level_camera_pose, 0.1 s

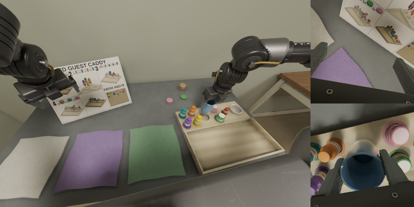R 284 432 375, -3 99 11, 97 0 22, 56. L -365 290 289, -35 87 33, 69 0 72, 110. Base. Head -11 49. Camera 554, 0 75 66, 100 0 0
R571608344497599511597500522056 L409572322465587533569500572110 B500500500 E500500

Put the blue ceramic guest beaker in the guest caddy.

R572612340498599510598500522050
